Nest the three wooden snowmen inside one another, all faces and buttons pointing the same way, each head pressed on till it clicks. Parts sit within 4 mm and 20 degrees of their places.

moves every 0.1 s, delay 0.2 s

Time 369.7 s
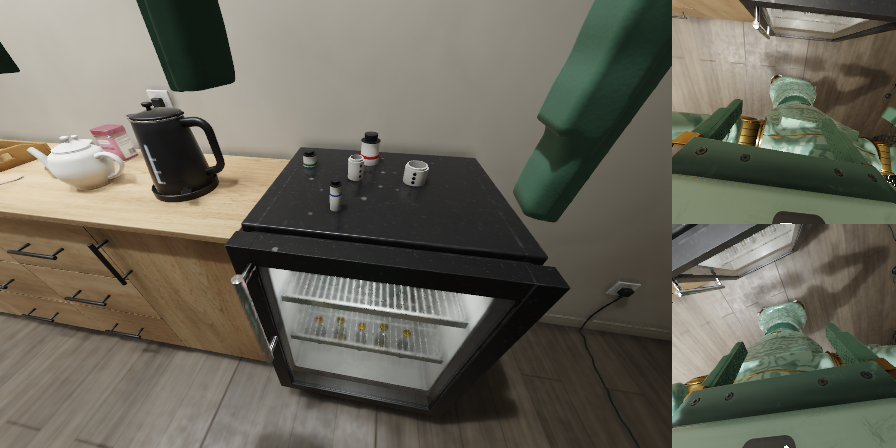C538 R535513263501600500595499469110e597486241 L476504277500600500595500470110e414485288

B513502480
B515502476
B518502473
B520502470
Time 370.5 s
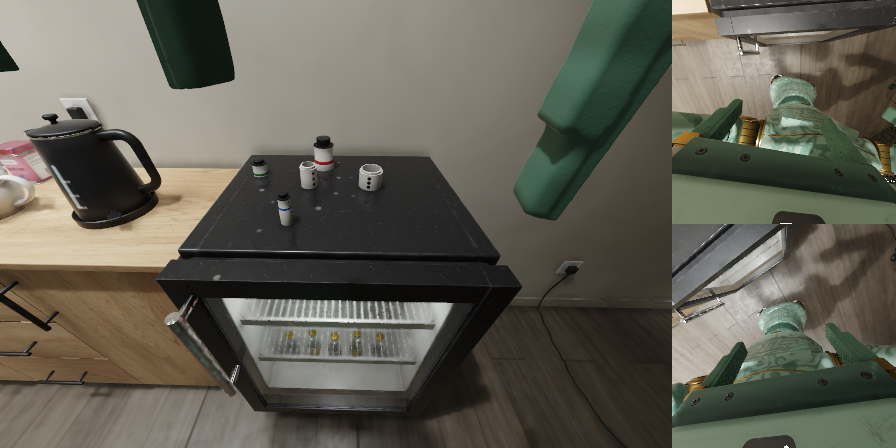C538 R535513263501600500595499469110e597486241 L476504277500600500595500470110e414485288

B525502462
B525502462
B525503461
B524503462
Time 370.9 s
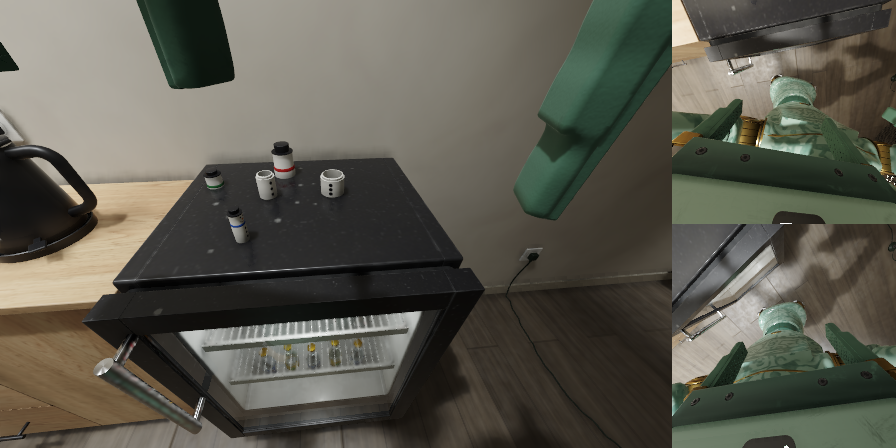C538 R535513263501600500595499469110e597486241 L476504277500600500595500470110e414485287

B523502464
B522502465
B521502467
B519502470
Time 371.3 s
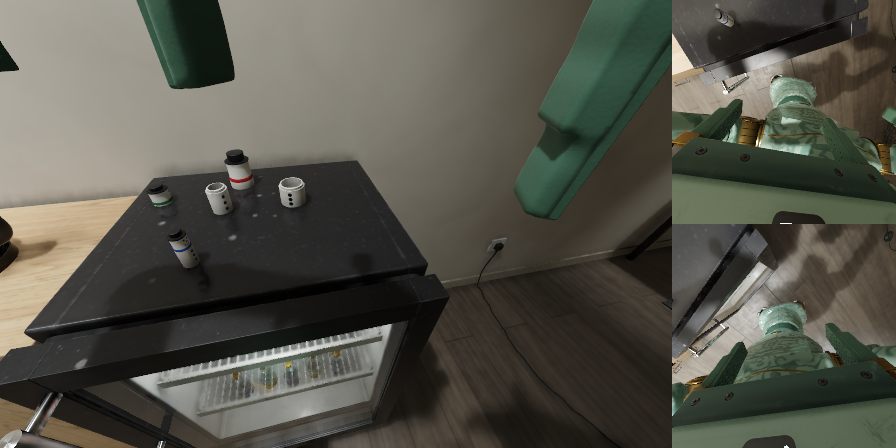C538 R535513263500600500595499469110e597486241 L476504277500600500595500470110e414485287

B518502473
B516502476
B513501480
B510501484
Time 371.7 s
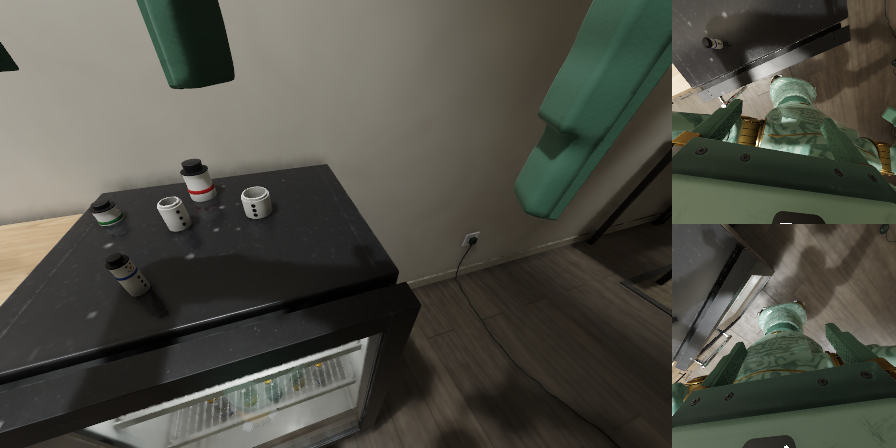C538 R535513263500600500595499469110e597486241 L476504277500600500595500470110e414485287

B508501488
B505501492
B502500496
hold
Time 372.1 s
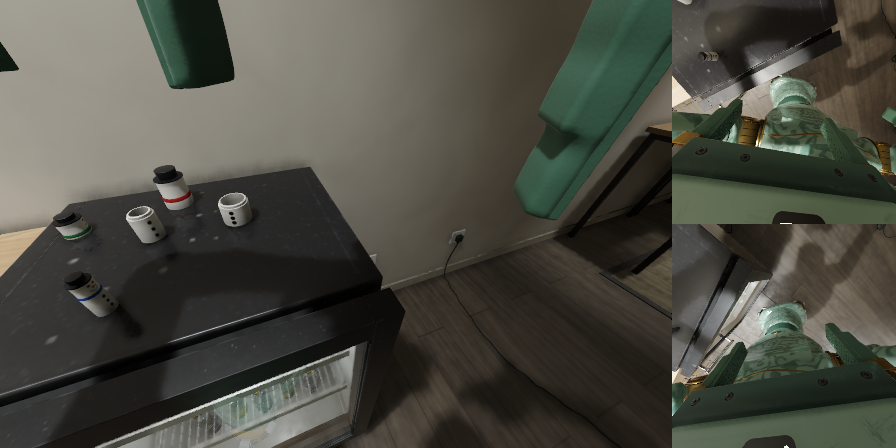C538 R535513263500600500595500469110e597486241 L476504277500600500595500470110e414485287

hold
hold
hold
R500497498 L500497498
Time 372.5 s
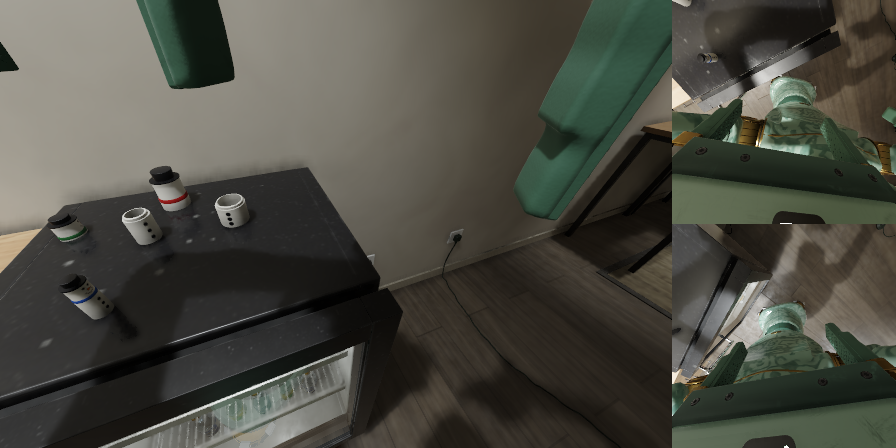C538 R535513263501600500595499469110e597486241 L476504277500600500595500470110e414485288

R499490497e499490495 L499490497e497489492
R499483497501500500500e497481492 L499483497501500500500e495480488
R499477497e497477489 L499477496e496475487
R500473498e495475488 L499473497e498474485
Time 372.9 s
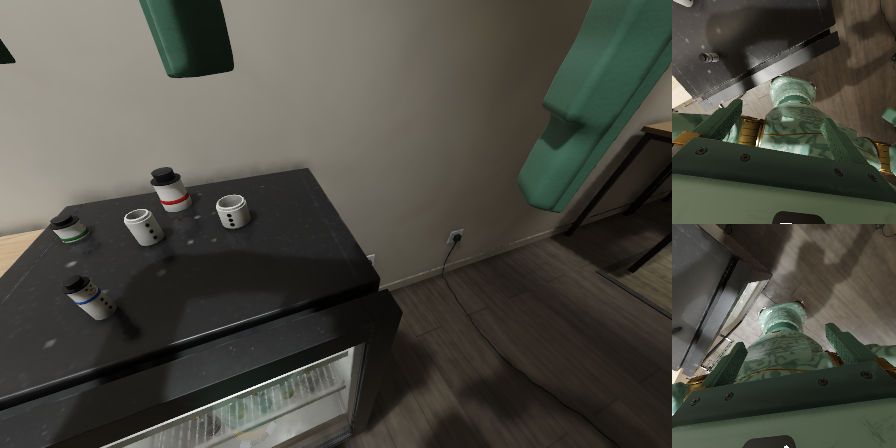C539 R535512264501600500595500469110e597486240 L476503278500600500595500470110e414484286

R500476500e495477490 L500475500e498476487
R500480500e496479492 L500480500e498479490
R500481499e497480492 L500481500e498480492
R500480499e497479493 L500480500e498479492
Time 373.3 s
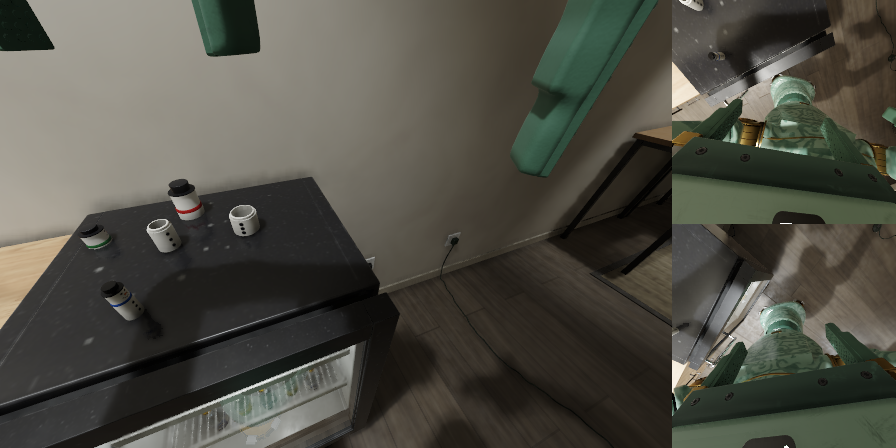C538 R537511269500600500595500469110e596485241 L478502282500600500595500470110e415482285

R500479500e496477492 L500478499e499477491
R500479500e496478492 L500479500e499478492
R500480500e496479493 L501480501e499479493
R501482502e497480494 L501482502e499479493
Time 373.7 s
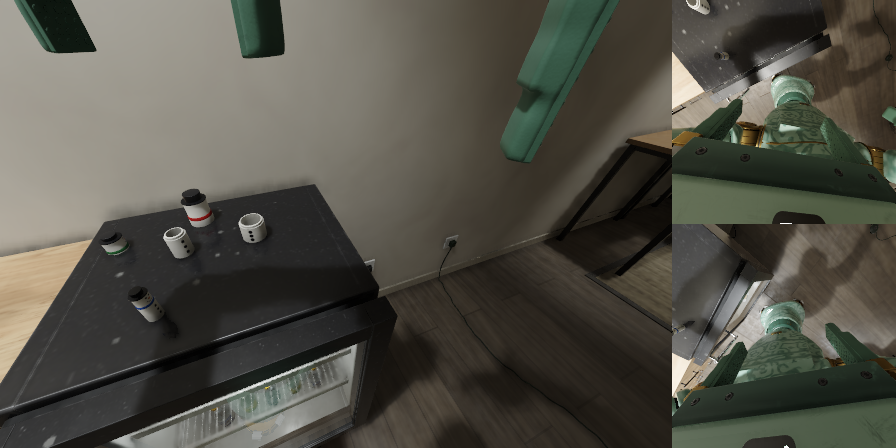C538 R538512273500600501595500469110e596485242 L479502287500600500595500470110e416482286

R501485502e498481496 L501485501500500500500e498481496
R500491501e499487498 L500491501e498487499
R500498501500500500500 L500497501
hold
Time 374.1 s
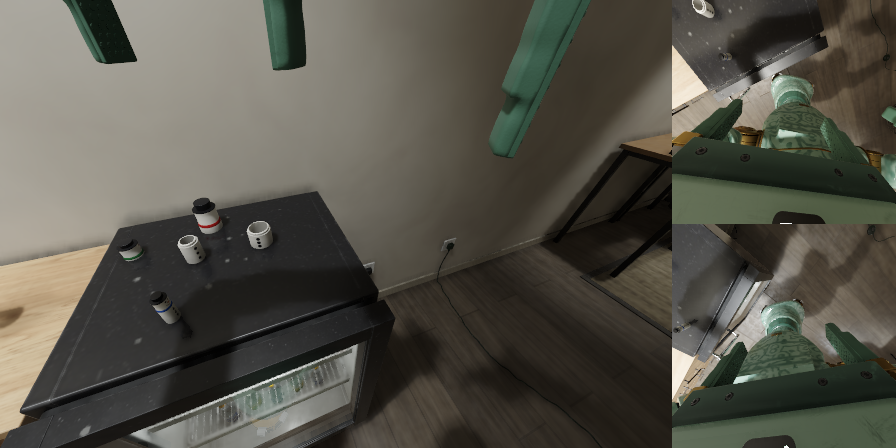C538 R540514278500600501595500469110e597486244 L481505292500600500595500470110e417483289

hold
L500499499500500500500
hold
L498501500500499500460
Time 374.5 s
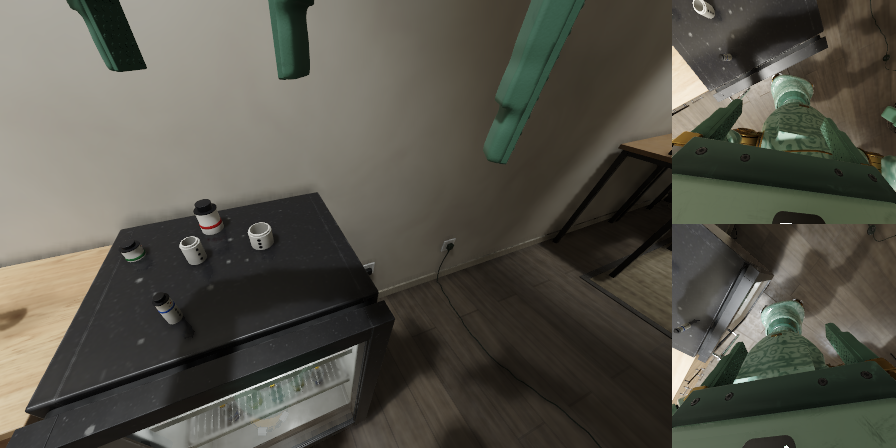C538 R540514278500600500595500469110e597486244 L481505292500600500595500470110e417483288

L494505502500496500460
L487512505500492500460
L479521508500487500479
L472527511500481500500
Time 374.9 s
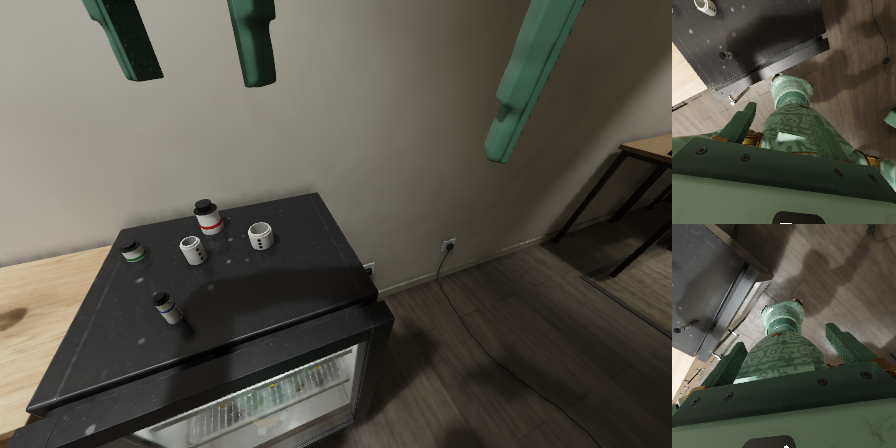C538 R540514278500600500595500469110e597486244 L478508293500600500597500476065e413485290

L468531513500475500500
L466533513500471500500
L466534513500469500500
L467534513500467500500
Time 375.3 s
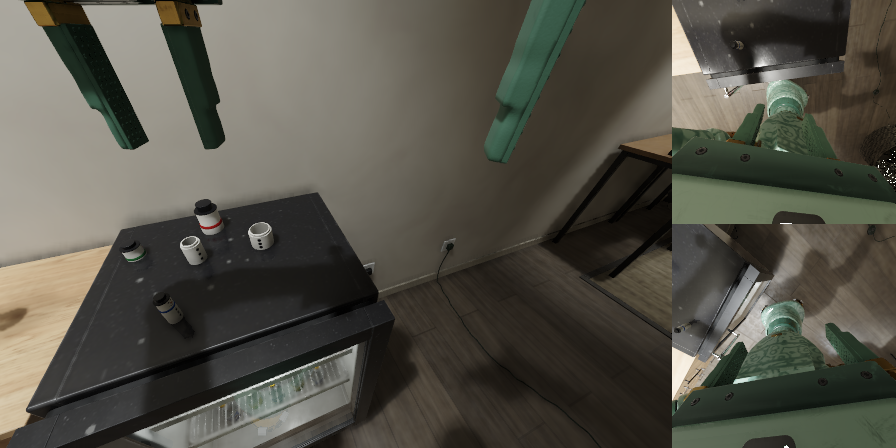C538 R540514278500600500595500469110e597486244 L465522299500600500599500512053e399497292

L467534513500467500500
L467534513500467500500
L467534513500467500500
L468535513500467501500
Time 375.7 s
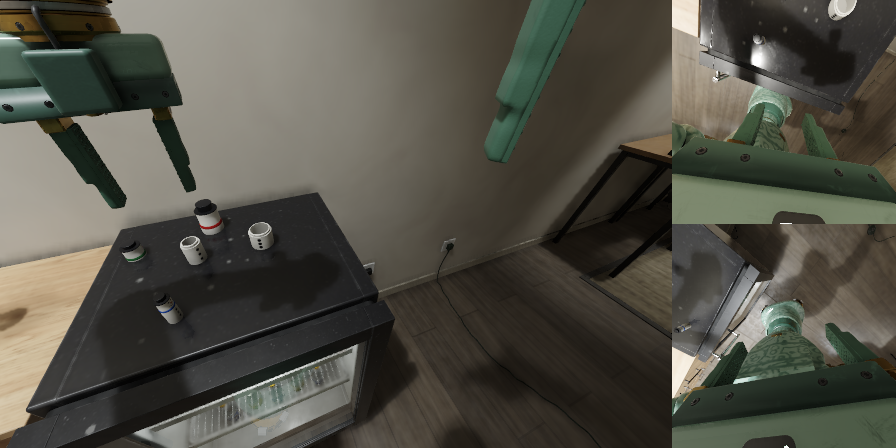C538 R540514278500600500595500469110e597486244 L450537305501600500581500559053e385512289

L470537512500467501500
L474539510500468500500
L477542509500467500500
L481544508500468501500
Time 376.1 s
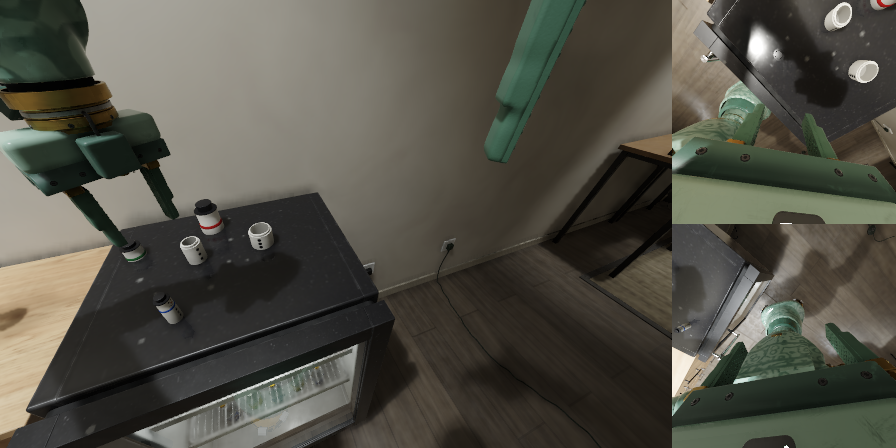C538 R540514278500600500595500469110e597486244 L437554310501600499542500591053e376528283

L486546506501469501500
L491544504501472500500
L495538502500478500500
L498529500500484500500
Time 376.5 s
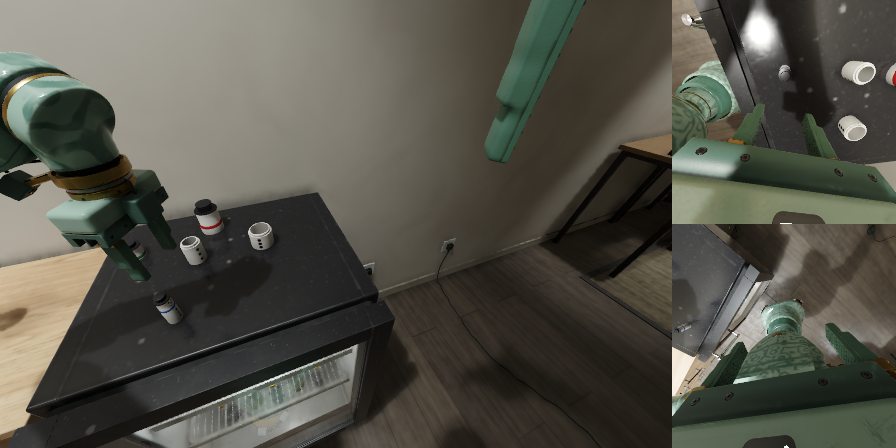C538 R540514278500600500595500469110e597486244 L430575313500600500496500600053e371539276

L499519500501489500500
L500510500501494500500
L500504499
hold
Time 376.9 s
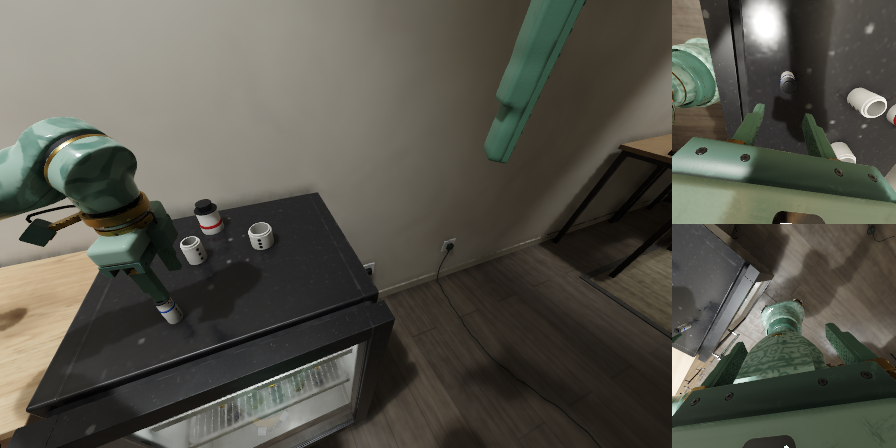C538 R540514278500600500595500469110e597486244 L429584313500600500478500598053e370542274

L500499500500500500500
hold
hold
L495502498500505500500
L489505497500509500500
